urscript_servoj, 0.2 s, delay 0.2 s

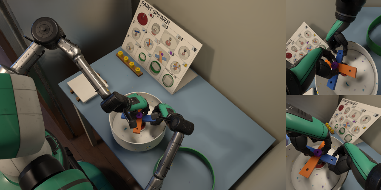R joints 38 23 -17 96 70 -91 -5, 490 -90 116, -33 33 -88, 70 71 1, 14, tips 15 26 124, 15 65 125, 7 45 63, -10 43 56, -22 42 50. L joints 118 16 -113 112 66 -70 99, 446 -49 141, 1 2 -100, -100 7 -1, 25, tips 15 -27 125, 23 -66 125, 6 -67 126, -10 -40 66, -22 -39 60. Torso joints 278. Base. Camera 131 -439 1096, 35 40 -85, 77 -64 1
servoj([0.6703, 0.4047, -0.2965, 1.6758, 1.2148, -1.5846, -0.0796]) # right
rq_move(219) # right
set_thumb([0.015, 0.026, 0.124]) # right
set_index([0.015, 0.065, 0.125]) # right
set_middle([0.007, 0.045, 0.063]) # right
set_ring([-0.010, 0.043, 0.056]) # right
set_little([-0.022, 0.042, 0.050]) # right
servoj([2.0657, 0.2827, -1.9638, 1.9598, 1.1497, -1.2245, 1.7239]) # left
rq_move(190) # left
set_thumb([0.015, -0.027, 0.125]) # left
set_index([0.023, -0.066, 0.125]) # left
set_middle([0.006, -0.067, 0.126]) # left
set_ring([-0.010, -0.040, 0.066]) # left
set_little([-0.022, -0.039, 0.060]) # left
set_torso([0.278])
set_base([0.000, 0.000, 0.0000])

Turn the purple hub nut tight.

servoj([0.6661, 0.4051, -0.2968, 1.6754, 1.2138, -1.5827, -0.0823]) # right
rq_move(253) # right
set_thumb([0.016, 0.046, 0.118]) # right
set_index([0.018, 0.046, 0.119]) # right
servoj([2.0587, 0.4813, -2.0057, 1.9655, 1.3133, -0.7324, 0.8442]) # left
rq_move(237) # left
set_thumb([0.016, -0.046, 0.119]) # left
set_index([0.022, -0.060, 0.123]) # left
set_middle([0.006, -0.057, 0.122]) # left
set_ring([-0.010, -0.040, 0.063]) # left
set_little([-0.021, -0.039, 0.057]) # left
